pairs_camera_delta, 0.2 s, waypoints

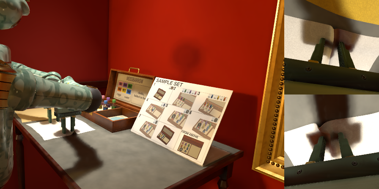R -345 167 1074, -5 98 20, -75 9 -65, 30. L -464 134 1211, -4 98 19, 75 -9 65, 30. Base. Camera 1200, 5 -98 -19

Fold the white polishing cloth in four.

R: position x=+0 y=+1 z=+1 rotation rx=-0.1 ry=+0.0 rz=+0.0 | L: position x=+0 y=+2 z=+1 rotation rx=+0.1 ry=-0.4 rz=-0.1 grip=-1 | base forward=+0 left=+0 turn_left=+0.0
